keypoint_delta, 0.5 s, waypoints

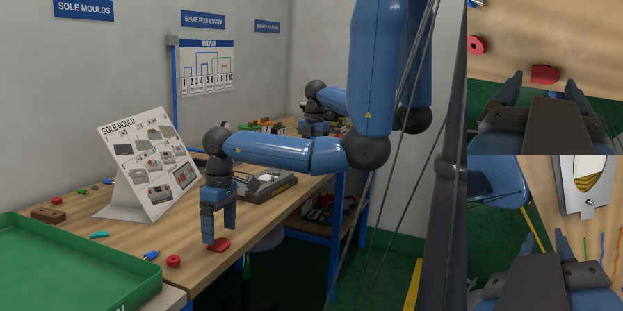R 273 364 1321, 0 100 1, -77 -1 64, 38. L -32 436 879, 0 100 0, 51 0 86, 85. Base. Camera 477, 0 27 96, 100 -1 0

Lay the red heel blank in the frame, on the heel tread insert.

R500500500500500500500500500 L503524501497501501499501500 B500500500
